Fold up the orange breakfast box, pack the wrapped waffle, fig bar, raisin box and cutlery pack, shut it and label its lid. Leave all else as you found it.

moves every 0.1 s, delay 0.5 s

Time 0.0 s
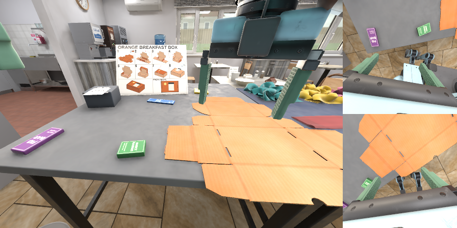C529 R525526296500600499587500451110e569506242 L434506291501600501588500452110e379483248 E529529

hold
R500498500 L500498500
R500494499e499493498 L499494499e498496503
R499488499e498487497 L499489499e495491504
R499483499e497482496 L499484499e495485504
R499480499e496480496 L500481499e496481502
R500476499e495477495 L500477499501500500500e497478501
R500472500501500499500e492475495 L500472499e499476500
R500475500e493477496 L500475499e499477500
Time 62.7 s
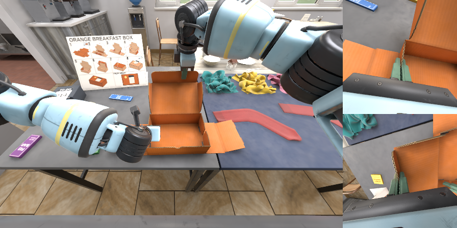C548 R509571364499596527502527404002e563526294 L471605323499568573600500501002e402537290 E500548

hold
hold
hold
R501498502
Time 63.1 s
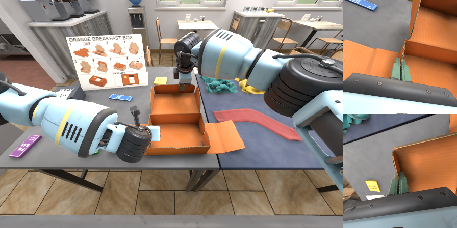C548 R509590368500596527502527404002e562537296 L471605323499568573600500501002e402537290 E500548

R501483501e500487500
R501466500
R500458496499500500500
R500459492498500500500
R500459488497500500500
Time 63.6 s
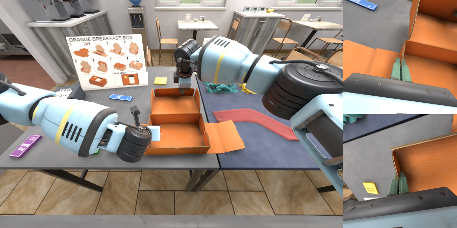C548 R509593368500596527502527404002e562538296 L471605323499568573600500501002e402537290 E500548

R500462486497499500500
R499477491498499500500
R500492498
hold
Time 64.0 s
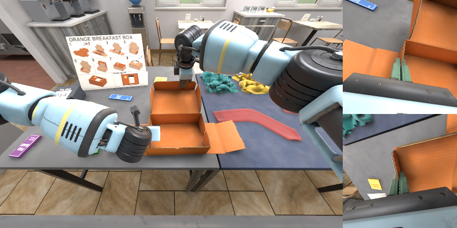C548 R509581367500596527501527404002e562531295 L471605323499568573600500501002e402537290 E500548

hold
R500500502501500500540
R500500502501500500540
R500501501500500500538
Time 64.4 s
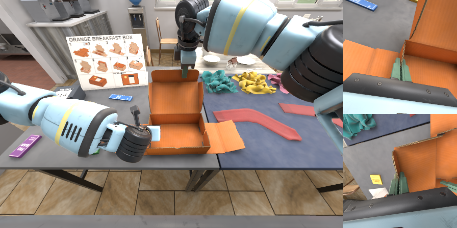C548 R509567362500597523502523403002e562523294 L471605323499568573600500501002e402537290 E500548

hold
R500501501
hold
R501488497
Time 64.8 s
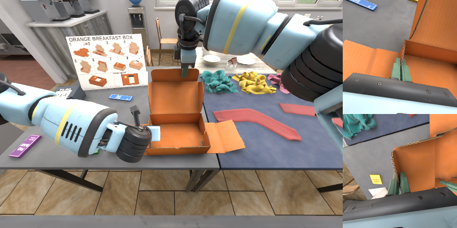C548 R509566362500597523502523403014e562523294 L471605323499568573600500501002e402537290 E500548

R502466491500499499500
R513460485499492498465
R529474482498482497500
R545493482496473495500
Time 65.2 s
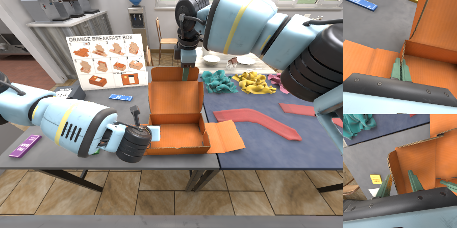C548 R509566362500597522502523403044e562523294 L471605323499568573600500501002e402537290 E500548

R553504481495467494500
R554513480496466494500
R551520479498467495500
R546528478500469497500
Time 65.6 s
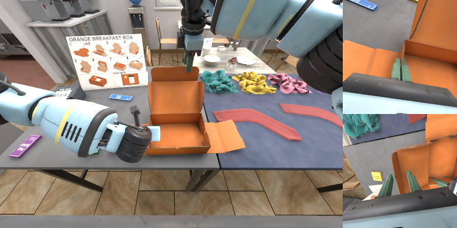C548 R513554357500598522511522403030e565518292 L471605323499568573600500501002e403537290 E500548

R542535477501471498500e552519476
R539539476502473499500
R537540475503473499500
R536541475503473500500
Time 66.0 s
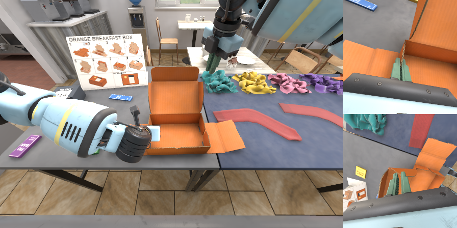C548 R532555350499598517550516415009e587519288 L471605323499568573600500501002e402537290 E500548

R535542475503473500500
R535542476504474500500
R534541477504475500500
R528541481503479501500
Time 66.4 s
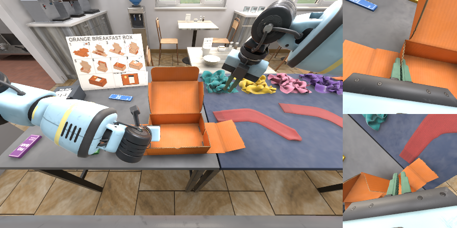C548 R552571339494598519585515449009e609527278 L471605323499568573600500501002e402537290 E500548

R519541486502485501500
R510541492501491502500e507509487
R503541497500496502500e502508496
R501531500500499502500e500510499
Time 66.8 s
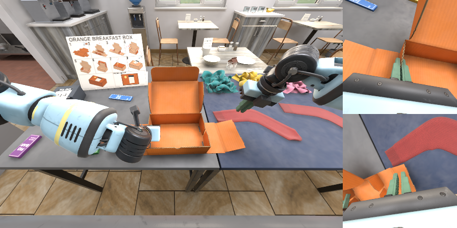C548 R568588329486597521598517486009e626538262 L471605323499568573600500501002e402537290 E500548

R500516500e499506501
R500503500
hold
hold
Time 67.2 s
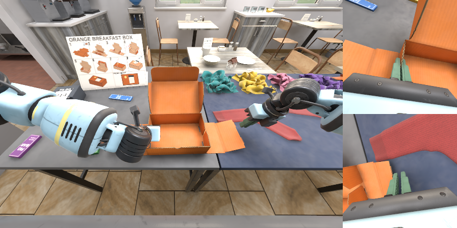C548 R575606324480596520598519506009e633545251 L471605323499568573600500501002e402537290 E500548

hold
R492498501502499502500
R485493500504499504512
R483483500507498507500
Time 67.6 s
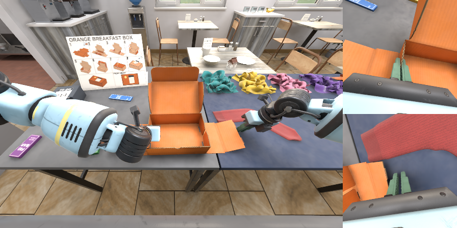C548 R575613323479596520598521507009e633547251 L471605323499568573600500501002e402537290 E500548

R482474501510497511533
R472472501511495515500
R465474502510494516528
R459482503509494514500
R456491503507495511509
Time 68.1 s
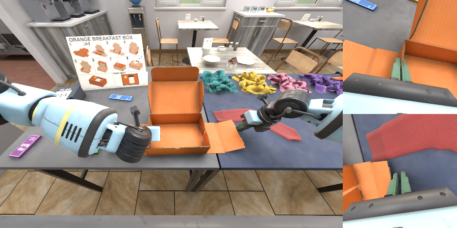C548 R572611323476594523597523508012e633547251 L471605323499568573600500501002e402537290 E500548

R457495502505496508500e491503518
R459494502504496507500e490501519
R463492501502497505500
R467493500500498504500
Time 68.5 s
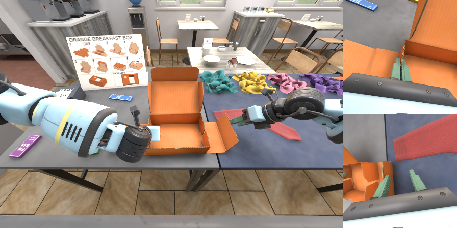C548 R561600324457583534590539518059e635547246 L471605323499568573600500501002e402537290 E500548

R468499499500499502500
R472506499500500500492
R481506499500501498500
R489504499500502497493
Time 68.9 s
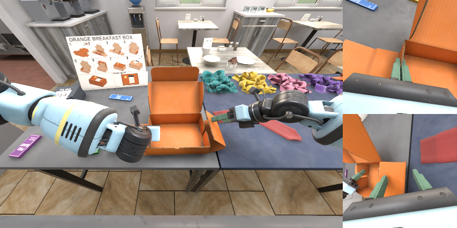C548 R543596325444574538583549528068e632548253 L471605323499568573600500501002e402537290 E500548

R493503500500502496500
R494503499500502495493
R496507498499506487500e486493518
R499512497500511478493e474489529
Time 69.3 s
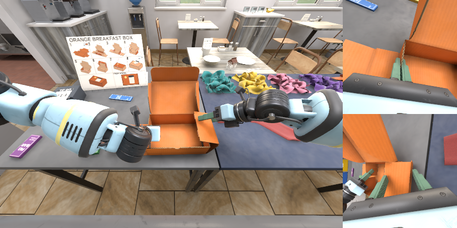C548 R530595325441572537581551529060e627550261 L471606323499568573600500502002e402537290 E500548

R501516498501513475500
R502520498500513476490
R508520499500511479481
R509519498499508484490
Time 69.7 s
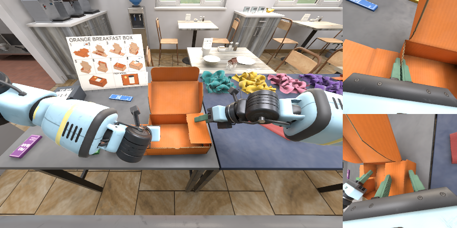C548 R526596324446575539584547527047e624550265 L471606323499568573600500502002e402537290 E500548

R508519498499504490490
R509519499
R506515500
R505509501498501499500
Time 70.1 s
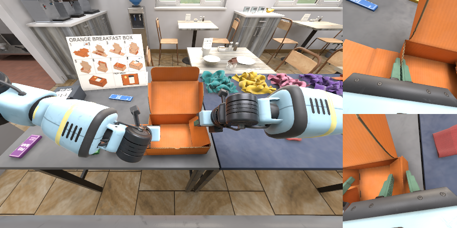C548 R527601323481586547598516511031e612547278 L471605323498569573600500502002e402537290 E500548

R503503501
hold
hold
hold
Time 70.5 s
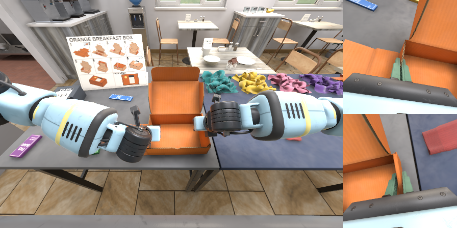C548 R529607323498587548600501503014e606547282 L471605323499568573600500501002e402537290 E500548

R500500501500500500500 L500500501500500500500
hold
hold
hold
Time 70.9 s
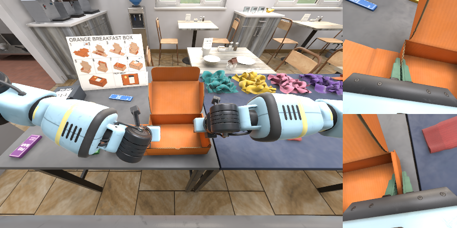C548 R529608322498588547600500503014e606548282 L471605323499568573600500501002e402537290 E500548

hold
R502502500
R503503500499500499500
hold
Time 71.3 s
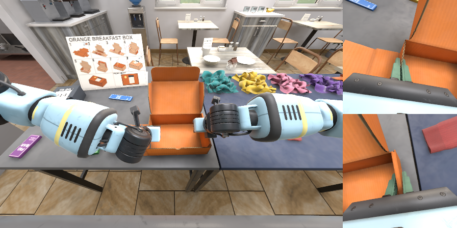C548 R529608322498588548600501502014e606548282 L471605322499569573600500501002e402537290 E500548

R503502500
hold
R502501500
R501501500500501500495
hold
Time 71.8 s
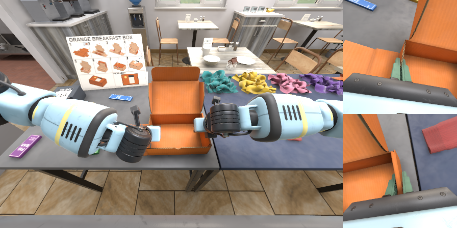C548 R529608322498588548600501503014e606548282 L471605322500569573600500500002e402537290 E500548

hold
hold
R501502500
R501505500
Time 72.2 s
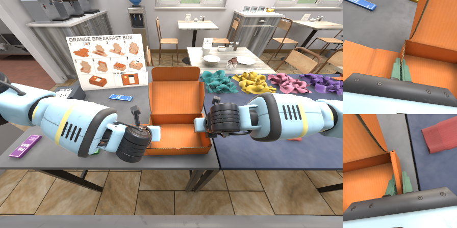C548 R530609322499588547600500503014e606548281 L471605322500569573600500500002e402537290 E500548

R501510500
R502515499
R502518499
R502519499
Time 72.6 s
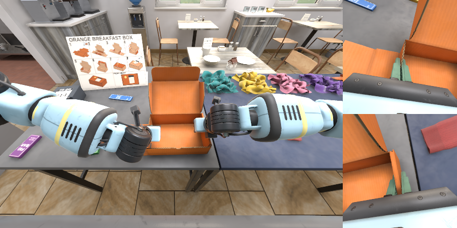C548 R530609322499588547600500502010e606548281 L471605323500569573600500500002e402537290 E500548

R502521499
R502520500
hold
hold
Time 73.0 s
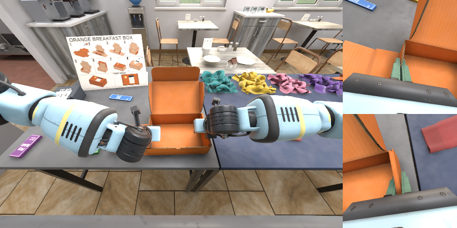C548 R530610323499588548600500502010e606549282 L471605323500569573600500500002e402537290 E500548

R502517501501499500500
R502517501
hold
hold
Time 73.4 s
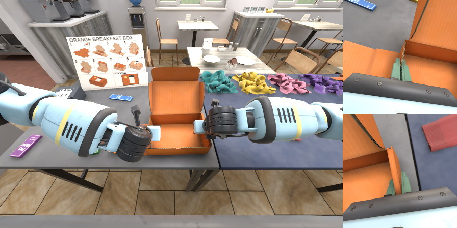C548 R530612323499589546600500502010e606550282 L471606323500569573600500500002e402537290 E500548

R500501501500500500500
hold
hold
R501501501
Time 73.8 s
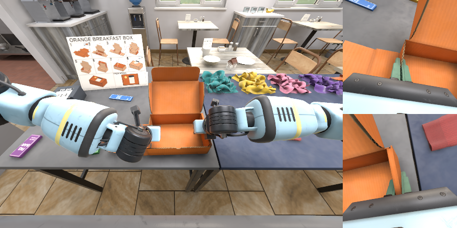C548 R530612323499589545600500502010e606550282 L471605323500569573600500500002e402537290 E500548

hold
R500500500500500500500
hold
hold
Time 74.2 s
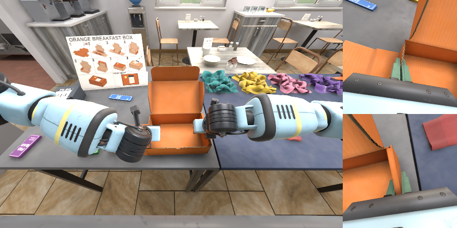C548 R530612322499590543600500502010e605550282 L471605322499569573600500501002e402537290 E500548

hold
R500500500501500500504
hold
R501502500
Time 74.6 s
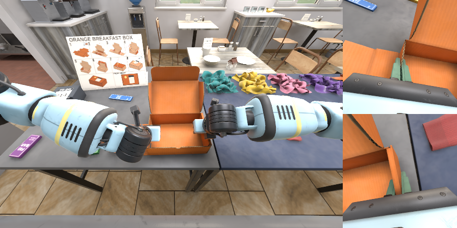C548 R530612322499590543600500502010e605550282 L471605323499569573600500501002e402537290 E500548

R501504501503500500500
R502504501504500500500
R502499500
R502496499501500499495
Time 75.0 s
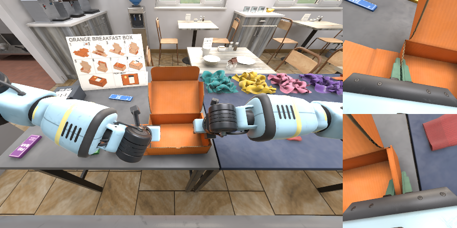C548 R530612322499590543600500502012e605550282 L471605323499568573600500501002e402537290 E500548

R501496500
L499501500
hold
R500501500501500501497
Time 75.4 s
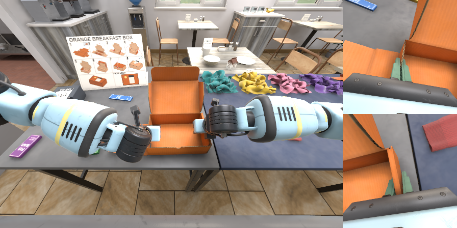C548 R530612323499589546600500502014e606550282 L471605323499569573600500501002e402537290 E500548

R500504500501500501507
R500507500
R501510500
R501514500
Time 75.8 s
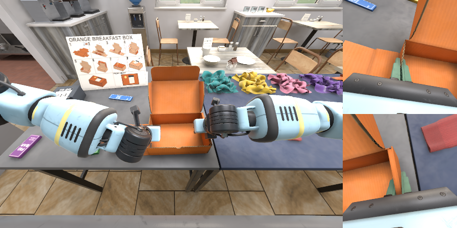C548 R530610322500589546600499502010e606549282 L471605323500568573600500500002e402537290 E500548

R502517500
R502519500
R502519500
hold
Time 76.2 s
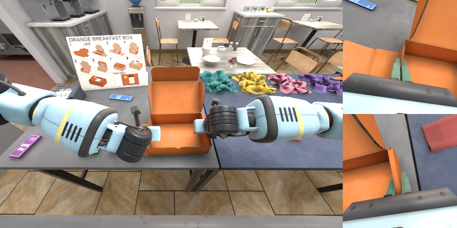C548 R530611323499589546600500502010e606550282 L471605323500569573600500500002e402537290 E500548

hold
hold
hold
hold
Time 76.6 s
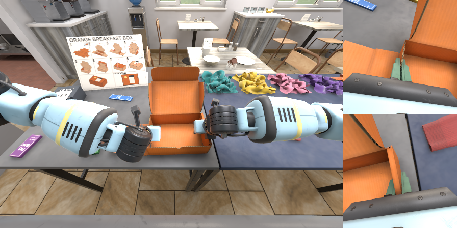C548 R530612323499589546600500502010e606551282 L471606323500568573600500500002e402537290 E500548

R502514501 L499500501500499500524
R502510501 L500497499499499500500
R502506501 L502477491496499500500
R502503501e500504499 L502458483492498500491e494469493
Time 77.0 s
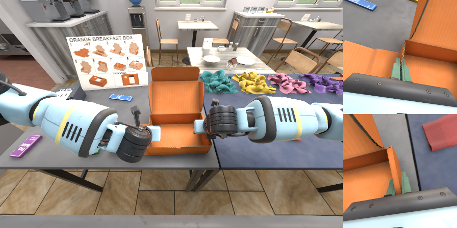C548 R530612323499589546600501502010e606551282 L471606323500568573600500500002e402537290 E500548

R502502501 L491456484488499499500e481465485
R501502501 L478466490485500498500
L460480500482501496500
L447492507480502495500
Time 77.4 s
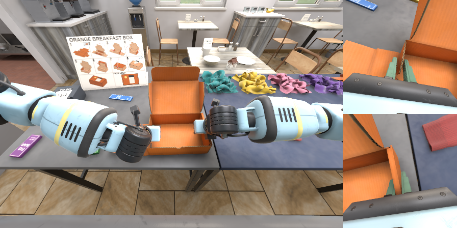C548 R530612322499589546600500502010e606550281 L471604322499570572600500501025e402537290 E500548

L442502509481503495500
L443509508483503494500e456513459
Re499498501 L446518506484502494500e465515464
L450525504486502494500e473519470
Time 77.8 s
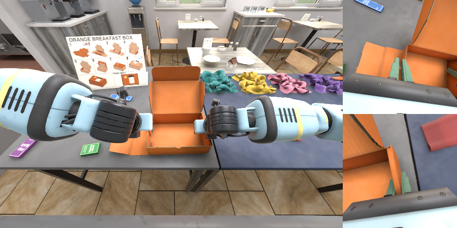C548 R530612322499589546600500502010e606551281 L467589316500579561600499502007e394525284 E500548

L462533502490502495500e482518479
L476537501494501496500
L490539500497501497500
L498537500500501498500
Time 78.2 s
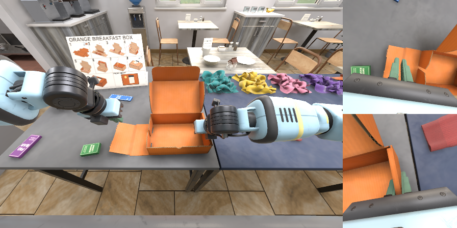C548 R531612322499589545600500502010e607551281 L442589319510593534599489500007e371528266 E500548

L500524500
L501509500500500499500
hold
hold
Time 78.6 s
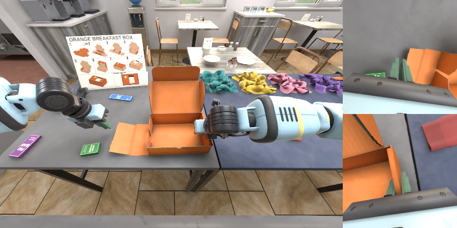C548 R531612322499589545600500502010e606550281 L428603320518596521598481500007e363536257 E500548

L507498500502500499500
L514494501504500497512
L518483501507502493500
L518473502510503489532e492495487
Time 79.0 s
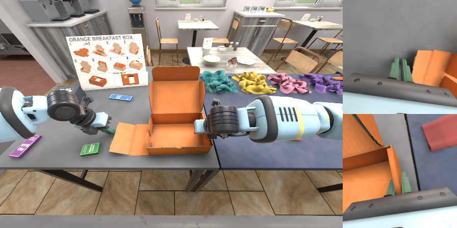C548 R531612322499589545600500502010e606550281 L428612320520596521598479499007e363540257 E500548

L526471502512505486500
L535473504512506485528
L542482505510506487500
L544491505508505489509
